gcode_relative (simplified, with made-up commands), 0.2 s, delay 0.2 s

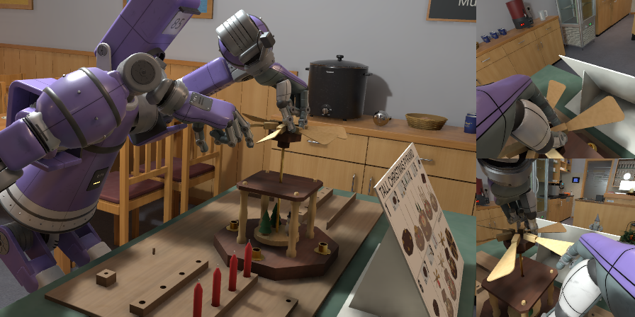R 483 -128 272, 5 56 -83, 95 22 20, 53, tips 15 0 124, 15 93 125, 6 43 75, -10 41 66. L 580 -7 305, 29 -14 -95, -45 -89 -1, 1, tips 16 -35 124, 16 -58 126, 7 -44 66, -10 -42 59. Base. Camera 912 -962 485, -42 87 -25, 89 45 6

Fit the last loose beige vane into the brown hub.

T1 G91 G1 X10.3 Y-14.5 Z-35.5 A1.0 B2.0 C2.9 S25.5
T1 M100 (thumb) 0.0 7.0 0.0
T1 M100 (index) 0.0 -8.2 0.0
T2 G91 G1 X-2.8 Y1.2 Z8.2 A0.0 B0.0 C-0.3 S6.0
T2 M100 (thumb) -0.1 2.0 0.1
T2 M100 (index) 0.0 -2.4 0.1
